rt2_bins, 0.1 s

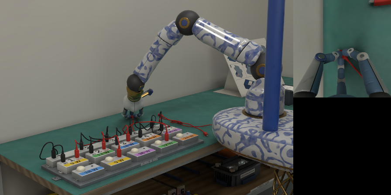R 670 113 16, 55 -38 -74, -60 43 -67, 4, tips 0 -8 144, 10 2 145, -12 3 145. Base. Camera -844 1443 599, 71 -66 -24, -69 -73 -2

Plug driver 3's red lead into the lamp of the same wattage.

0 128 128 128 128 128 128 232 128 128 128 127 129 128 129 129 127 128 128 128
